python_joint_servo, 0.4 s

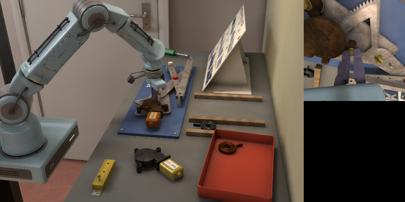R joints -21 41 26 98 -38 54 8, 480 331 52, 0 0 -100, -58 81 0, 9. Torso joints 572. Base. Camera 768 -1007 727, -19 87 -46, 98 20 -4
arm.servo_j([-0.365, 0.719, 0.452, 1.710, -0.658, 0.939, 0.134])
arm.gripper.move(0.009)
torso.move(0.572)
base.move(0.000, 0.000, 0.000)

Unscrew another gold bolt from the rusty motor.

arm.servo_j([-0.327, 0.730, 0.511, 1.715, -0.715, 0.953, -0.098])
arm.gripper.move(0.000)
